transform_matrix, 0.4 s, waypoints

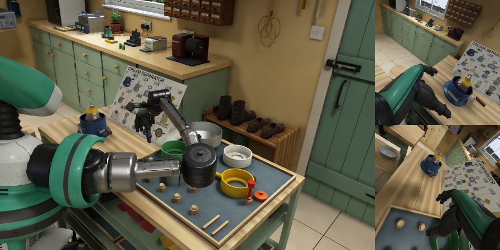R 475 -245 143, 1 1 -100, 76 65 1, 80, tips 15 -1 125, 24 94 125, 6 94 125, -9 40 66, -21 39 60. L 577 242 171, 25 -78 -57, -95 -30 1, 96, tips 15 12 123, 23 -106 124, 6 -106 125, -10 -40 66, -21 -39 60. Base. Camera -562 -569 738, 88 13 -45, 17 -98 5
right matrix: -0.646 0.763 0.006 0.475 0.763 0.646 0.005 -0.245 0.000 0.008 -1.000 0.143; gripper: 0.080; thumb: 0.015 -0.001 0.125; index: 0.024 0.094 0.125; middle: 0.006 0.094 0.125; ring: -0.009 0.040 0.066; little: -0.021 0.039 0.060
left matrix: 0.180 -0.952 0.246 0.577 -0.543 -0.305 -0.782 0.242 0.820 0.008 -0.572 0.171; gripper: 0.096; thumb: 0.015 0.012 0.123; index: 0.023 -0.106 0.124; middle: 0.006 -0.106 0.125; ring: -0.010 -0.040 0.066; little: -0.021 -0.039 0.060
base: 0.000 0.000 0.000

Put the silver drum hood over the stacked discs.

right matrix: -0.721 0.693 -0.008 0.391 0.693 0.721 0.004 -0.375 0.009 -0.003 -1.000 0.109; little: -0.021 0.039 0.059
left matrix: 0.181 -0.952 0.246 0.577 -0.543 -0.305 -0.782 0.242 0.820 0.008 -0.573 0.171; middle: 0.005 -0.106 0.125; little: -0.021 -0.038 0.061
